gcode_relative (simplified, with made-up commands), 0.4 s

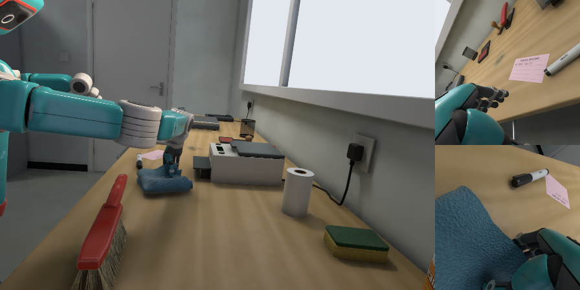R 437 -125 21, -12 -24 -96, 43 86 -27, 29, tips 10 9 82, 13 48 83, 3 48 82, -8 49 80, -18 49 72. L 439 190 103, 6 -1 -100, -97 25 -6, 63, tips 10 8 81, 14 -68 82, 3 -70 83, -9 -70 81, -18 -67 68. Camera -61 -677 287, 77 60 -22, 63 -77 9

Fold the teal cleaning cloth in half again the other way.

T1 G91 G1 X-0.7 Y-1.5 Z0.9 A0.0 B0.0 C0.0 S21.2
T1 M100 (thumb) 0.0 -2.9 0.1
T1 M100 (index) 0.0 -6.3 0.2
T1 M100 (middle) 0.0 -4.6 0.0
T1 M100 (ring) 0.0 -6.1 0.0
T1 M100 (little) -0.1 -6.4 0.0
